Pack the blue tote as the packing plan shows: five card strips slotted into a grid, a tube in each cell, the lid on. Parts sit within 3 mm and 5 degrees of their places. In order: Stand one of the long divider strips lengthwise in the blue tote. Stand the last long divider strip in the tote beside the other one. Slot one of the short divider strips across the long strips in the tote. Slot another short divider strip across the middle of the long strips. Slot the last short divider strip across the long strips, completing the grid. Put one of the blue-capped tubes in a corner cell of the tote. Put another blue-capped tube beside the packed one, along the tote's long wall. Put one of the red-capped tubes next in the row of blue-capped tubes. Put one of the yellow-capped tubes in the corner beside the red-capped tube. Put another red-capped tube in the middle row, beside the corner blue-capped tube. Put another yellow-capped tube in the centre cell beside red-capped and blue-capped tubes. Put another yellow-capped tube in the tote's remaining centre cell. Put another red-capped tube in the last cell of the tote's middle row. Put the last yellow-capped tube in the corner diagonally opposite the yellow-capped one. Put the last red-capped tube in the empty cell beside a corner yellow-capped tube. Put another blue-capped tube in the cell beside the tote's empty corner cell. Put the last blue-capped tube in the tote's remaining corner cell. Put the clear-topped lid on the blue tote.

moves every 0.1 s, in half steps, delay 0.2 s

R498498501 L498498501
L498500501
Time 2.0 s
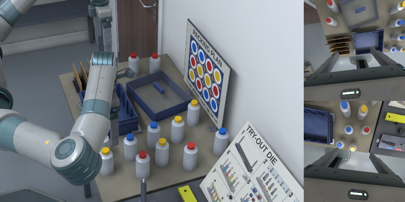C540 R469758519500600500536500407128e457704437 L458738620500600500536500407128e405685686

Re504498501 Le504500501
R498500501e504494501 Le503496503
Re504488501 Le505492505
Re504484499 Le507488506
Re504480499 Le506484508
Re505476497 Le508482508
Re507474498 Le508480510
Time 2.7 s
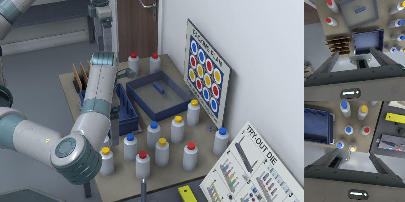C540 R469758520500600500536500407128e458703437 L458738620500600500536500407128e406683686

Re507472498 Le509478511
Re507470498 Le509476511
Re506468500 Le510474509
Re506468500 Le510474509
Re508468500 Le510474509
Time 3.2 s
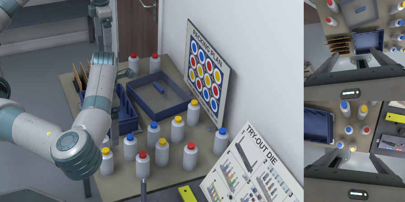C540 R469758520500600500536500407128e458697436 L458738620500600500536500407128e407679688

Re508468500 Le510474509
Re508468500 Le511476507
Re506470502 Le509478506
R496496501e506474502 Le509482506
Re506478502 Le507484504
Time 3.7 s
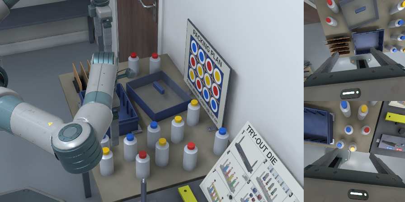C540 R469758520500600500536500407128e460691435 L458738620500600500536500407128e409673690

Re506482502 L496496501e505486503
Le506492502
R498496501
hold
hold
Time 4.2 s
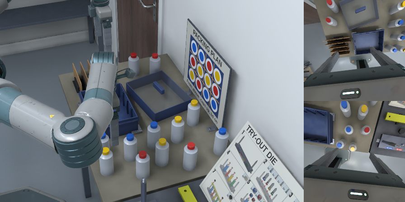C540 R469758520500600500536500407128e460686435 L457738620500600500536500407128e410669691

hold
B500498500
B500491499
B501480498
B501469497
B501459496
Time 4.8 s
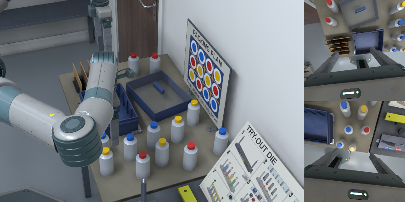C540 R469757519500600500536500407128e461686434 L458738620500600500536500407128e411669689

B502450495
B502443494
B502439493
B502437493
B502436494
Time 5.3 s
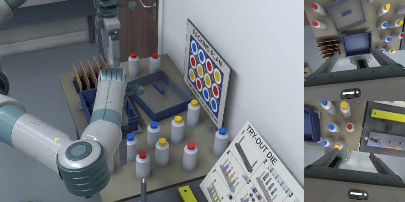C540 R477758498500600500534500406128e468686411 L466738599500600500535500406128e422669667

L498498501 B502437494
B502440494
B502445494
B501452495
B501461496
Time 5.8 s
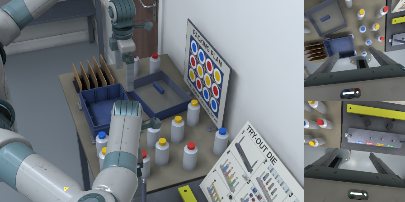C540 R490758460500600500532500405128e477686377 L482738561500600500532500405128e437669634

B501471497
B501481498
hold
hold
hold
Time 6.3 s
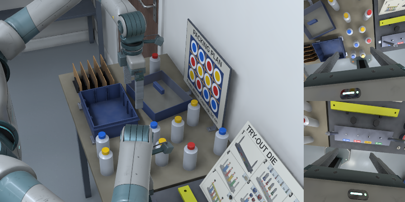C540 R496758440500600500531500405128e482686357 L489738541500600500531501405128e445669615

hold
hold
hold
hold
hold
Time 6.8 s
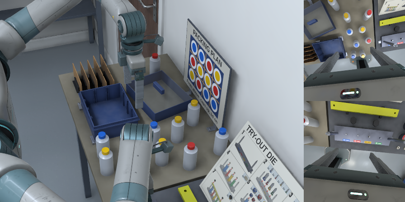C540 R496758441500600500531500405128e482686357 L489738542500600500531500405128e446669615

hold
E502500
E519500
E548500
E580500
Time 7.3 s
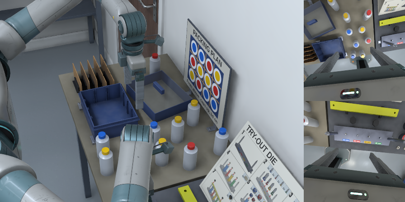C540 R496758440500600500531500405128e482686357 L489738542500600500531500405128e446669614

E600499
R497498501 E602499
E582499
E550500
hold
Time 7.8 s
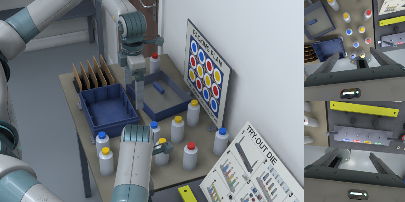C540 R496758440500600500531500405128e482686357 L489738542500600500531500405128e446669614

hold
hold
hold
hold
hold
L485508530500488500460
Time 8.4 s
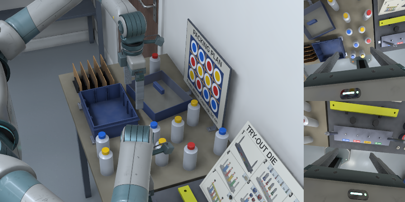C540 R496758440500600500531500405128e482686357 L489738542500600500531500405128e446669614

L474516561500476500460
L462526594500462500460
L455532612500456500460e420526582
L451536622500452500460e409528585
L451538625500450500461e402530583
L448538625500448500500e399536578
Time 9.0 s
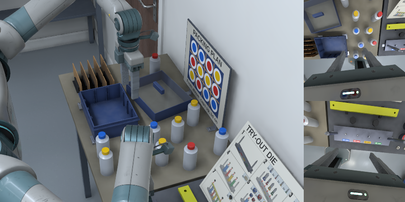C540 R496758440500600500531500405128e482686357 L485741553500600500546500411057e437672624

L448538625500448500500e398538571
L448538625500450500500e395540565
L448538625500450500500e393538558
L449538627501450501500e393538552
L449540627501448501500e395540545
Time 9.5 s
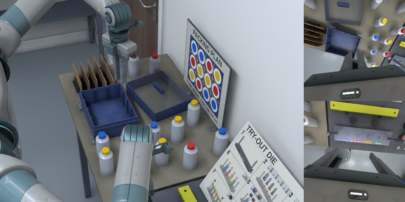C540 R496758440500600500531500405128e482686357 L477748576500600500571500430018e416678640

L451540625501448501500e394540540
L449540624501448499500
L449540624501450499500
L449540624503450500500
L449542624501450501500
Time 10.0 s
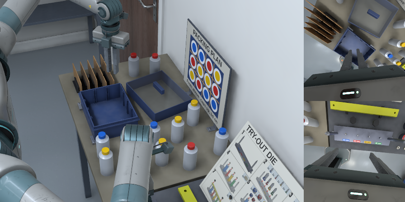C540 R496758441500600500531500405128e482686357 L466757603500600499593500462018e394686649

L451544622501448501500
L451544622500448500500e417530508
L451546622501448499500
L451548622503450500500
L452552618503450500500
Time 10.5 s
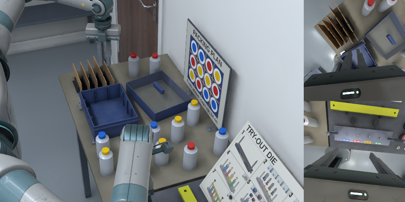C540 R496758441500600500531500405128e482686357 L457766628500600499600500497018e375695653

L457560604503454500500
L467568582501462499500
L478568551501474499500
L488560527
L494540509
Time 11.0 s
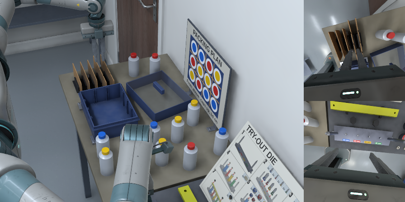C540 R496758441500600500531500405128e482686357 L449776649500600499596500527018e363700653

hold
hold
hold
hold
hold
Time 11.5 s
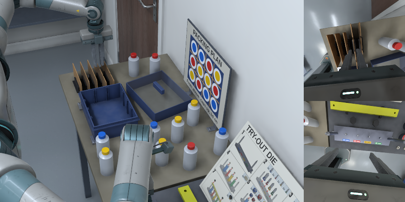C540 R496758441500600500531500405128e482686357 L447785654501600500594500535018e363702653

hold
hold
L499496496
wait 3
L500518497
L501538499
L501552499500500503500
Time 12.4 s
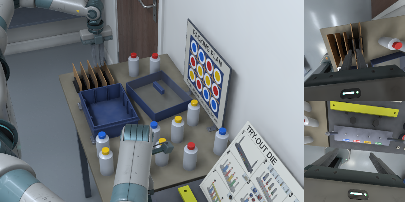C540 R496758441500600500531500405128e482686357 L447785653501600500594499535018e362702653

L501550499
L499538499
hold
L497508497
hold
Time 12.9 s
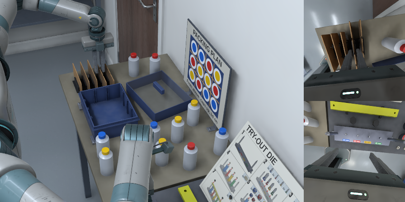C540 R496758441500600500531500405128e482686357 L447795653499600500594501535018e365703653

hold
L499498499501500499481
hold
L499498499
hold
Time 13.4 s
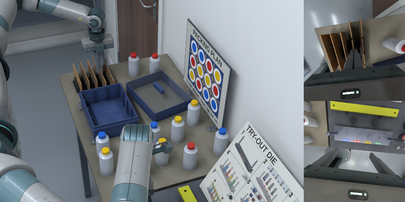C540 R496758441500600500531500405128e482686357 L447795653500600500594500535002e366704653

L499494499
L499472499
Re501500501 L499444499e496484499
L499410499e490478499
L498388493e490476499
L501390470e496476499
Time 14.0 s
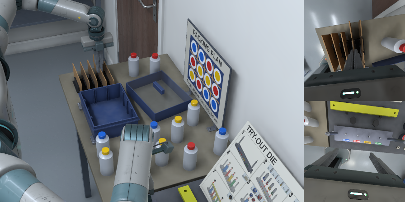C540 R496758441500600500531500405128e482686357 L447792653500600500594500535002e364703653

L504404442499500501500
L509434408
L513458381
L514478365
L515486358
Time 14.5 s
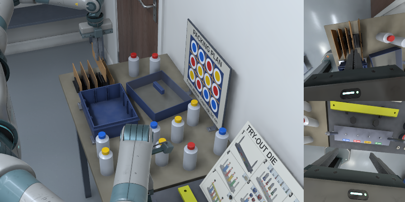C540 R495758441500600500531500405128e482686357 L448774648500600500594500535002e363699653

L514492357
L514498357e575480498
L514502357e588476493
L515504358e596476490
L512508367e602482485
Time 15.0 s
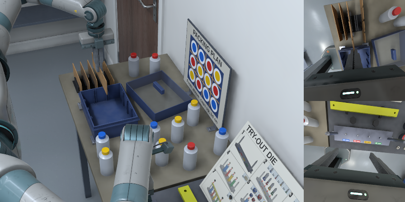C540 R496758441500600500531500405128e482686357 L451770619500600501594500535002e374696653

L511512380e597486483
L509516402
L506518428
L502516458
L500508477
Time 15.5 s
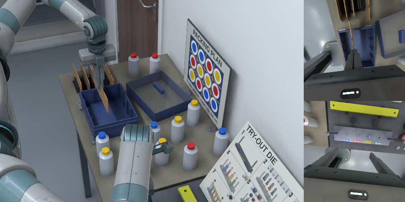C540 R496758440500600500531500405128e482686357 L454772594499600501594500535002e392692650

hold
hold
hold
L497508500
L497520500
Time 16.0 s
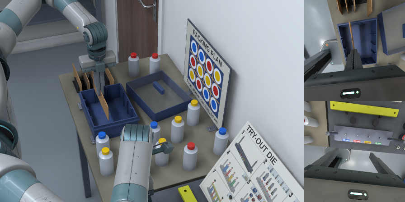C540 R496758441500600500531500405128e482686357 L455774589500600500594500535002e397692649

L496538501
L497552500
L497562500
L497568500e513530498
L497568500e514528497
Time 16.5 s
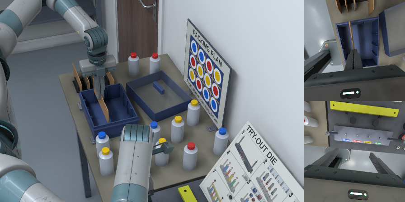C540 R496758440500600500531500405128e482686357 L455779589500600500594500535002e398695649

L499566499e513528498
L499556499e513522498
L497544500e511520497
L497526500
L497514500
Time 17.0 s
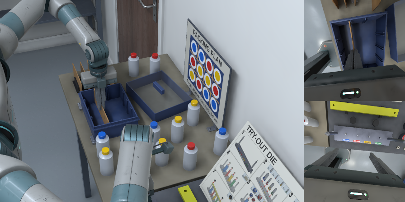C540 R496758440500600500531500405128e482686357 L455793589499600500594501535002e400701649

hold
hold
hold
L500500500
hold
hold
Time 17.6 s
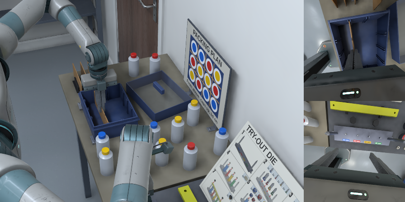C540 R496758440500600500531500405128e482686357 L455796589500600500594500535002e401702649

hold
L497498500
hold
hold
hold
L499498499500500500517
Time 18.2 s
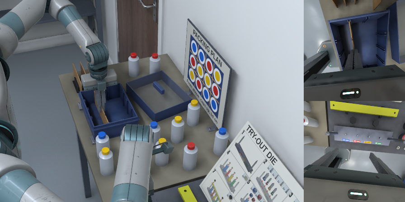C540 R496758440500600500531500405128e482686357 L455796589500600500594500535002e401702649

hold
hold
hold
hold
L497482500
L497454500
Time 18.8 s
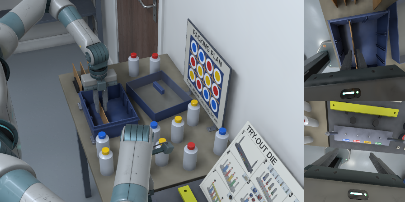C540 R496758440500600500531500405128e482686357 L455795589500600500594500535019e401702649

L499434521
L499430555
L498444593
L499462622e410488518
L499478636e414496514
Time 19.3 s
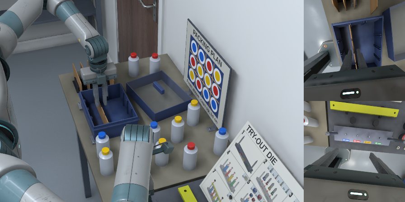C540 R496758440500600500531500405128e482686357 L455788592500600500594500535019e397699650

L498488640e424498509
L499494641
L498496643
L498498643
L498502643
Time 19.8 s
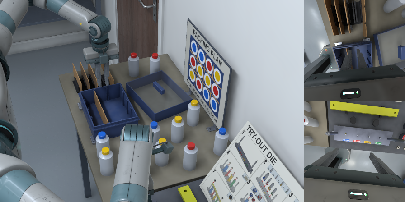C540 R496758441500600500531500405128e482686357 L455783618500600499594501535019e380698653

L498506637
L497510626
L499514605
L500518581
L499516552e506500500
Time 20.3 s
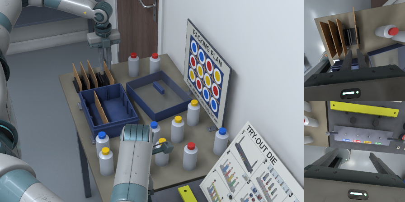C540 R496758441500600500531500405128e482686357 L455784645499600499594501535019e372700653

Le506498500
hold
L499500501
hold
hold
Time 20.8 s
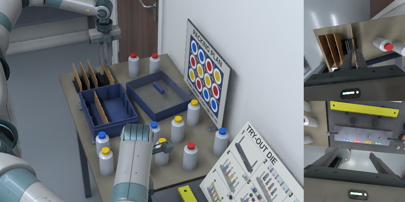C540 R496758441500600500531500405128e482685357 L455786656500600499594501535019e372700653

L499516499
L499532499
L497544500
L499544499
L497534500
L499520499
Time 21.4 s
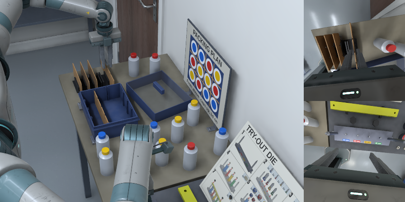C540 R496758441500600500531500405128e482685357 L455791657500600500594500535019e373701653

hold
hold
hold
L499498499501500499481
hold
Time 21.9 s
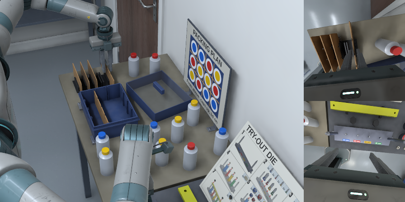C540 R496758441500600500531500405128e482685357 L455795657499600500594501535019e374703653

hold
hold
L499494499
L499472499
L499444499
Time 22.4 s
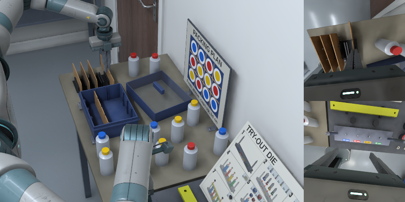C540 R496758441500600500531500405128e482685357 L455795657500600500594500535002e373703653

L499410499
L498390493e490472499
L502388472e499468499
L508404443
L514432411
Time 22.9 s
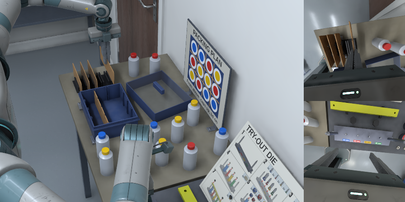C540 R496758441500600500531500405128e482685357 L455782656501600500594499535002e371700653

L523456385
L525476368
L525486362
L525494360e568480493
L525498360e576478491
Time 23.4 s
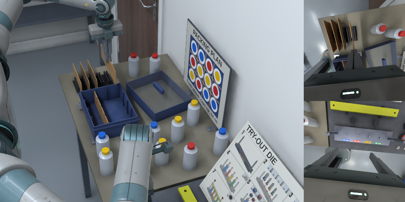C540 R496758441500600500531500405128e482686357 L459771637500600501594500535002e375696653

L524502358
L524504361
L522508371
L520510385
L516516406e576494479
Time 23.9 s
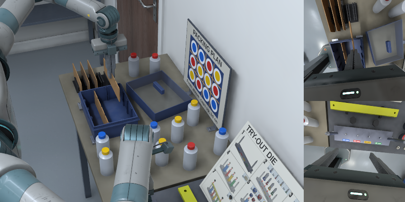C540 R496758441500600500531500405128e482686357 L464771610500600501594500535002e389692651

L510518429
L505514458
hold
hold
hold
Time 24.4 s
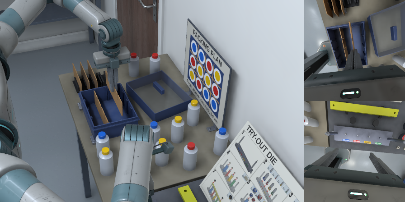C540 R496758440500600500531500405128e482685357 L467774594500600501594500535002e403691648

hold
hold
hold
L499500501
L497500503
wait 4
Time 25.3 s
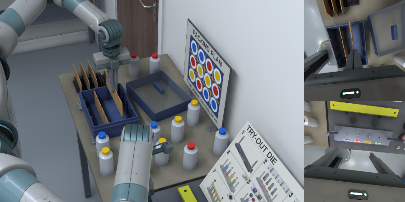C540 R496758440500600500531500405128e482685357 L468774594500600500594500535002e403691648

L497508497
L497520497
L497536497
L499550499
L497560500
L497566500
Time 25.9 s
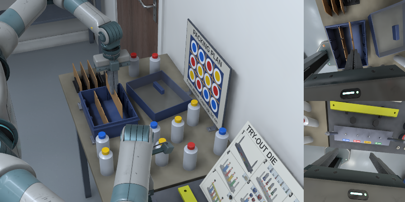C540 R496758440500600500531500405128e482685357 L467777594500600500594500535002e404693648

L497568500e516528496
L497566500
L499556499
L499544499
L497526500
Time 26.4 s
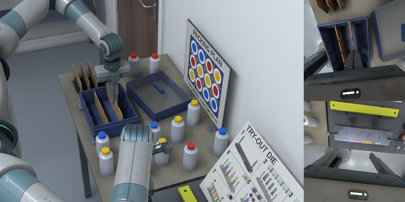C540 R496758441500600500531500405128e482686357 L467790594500600501594500535002e406698647

hold
hold
hold
L497502500500500500517
hold
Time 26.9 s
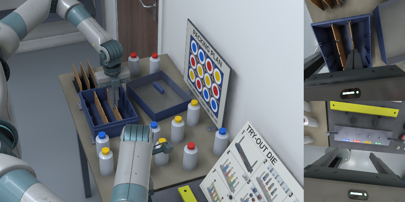C540 R496758440500600500531500405128e482686357 L467796594500600500594500535002e407701647

hold
L499498499
L499482499
L499454499
L492432514
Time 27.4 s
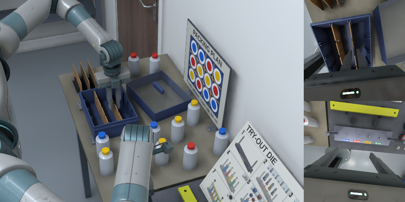C540 R496758441500600500531500405128e482686357 L467796594500600500594500535019e407701647

L478424540
L460436573
L447456597e398486524
L441472612
L438484618
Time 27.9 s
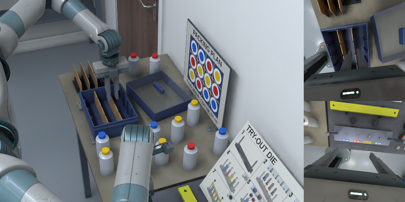C540 R496758440500600500531500405128e482686357 L465785599500600501594500535019e399697649

L438492621
L437496622
L437500622
L435502621
L438506615
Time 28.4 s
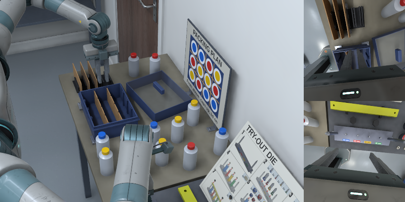C540 R496758441500600500531500405128e482685357 L453782622500600500594500535019e375698653

L443510607
L452514590
L463516570
L475516546
L486510526
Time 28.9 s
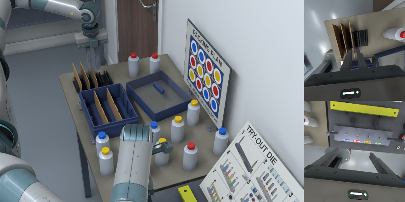C540 R495758441500600500531500405128e482685357 L442784645500600500594500535019e358702653

hold
hold
hold
hold
hold
